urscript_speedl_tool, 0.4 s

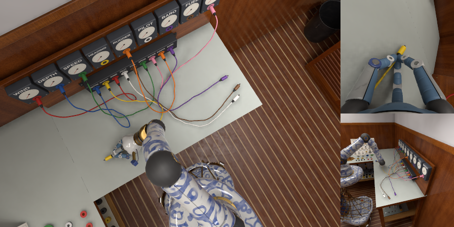R -242 1150 29, -73 58 -37, -65 -42 63, 0, tips 0 -8 148, 4 2 147, -7 5 149. Base. Camera 2018, 0 98 18, 100 0 0

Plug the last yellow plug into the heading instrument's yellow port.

speedl(in_tool([0.034, 0.021, -0.027, 0.00, 0.00, 0.00]), a=5)
rq_move(255)
set_thumb([0.000, 0.000, 0.000])
set_index([0.000, 0.000, 0.000])
set_middle([0.000, 0.000, 0.000])
set_base([0.000, 0.000, 0.000])
